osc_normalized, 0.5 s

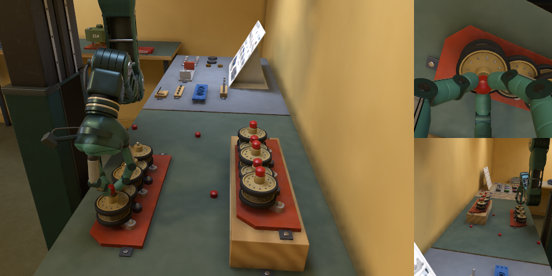R 115 -255 102, 0 0 -100, 11 99 0, 13, tips 0 -14 152, 13 7 152, -14 8 152. Base. Camera 356 -786 500, -7 89 -46, 100 9 2

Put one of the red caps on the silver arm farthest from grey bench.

[0.001, -0.001, -0.036, 0.000, 0.000, 0.000, 1.00, 0.000, 0.000, 0.000, -0.001, 0.008, 0.009, 0.000, 0.000, 0.000, 0.000, 0.000, 0.000]
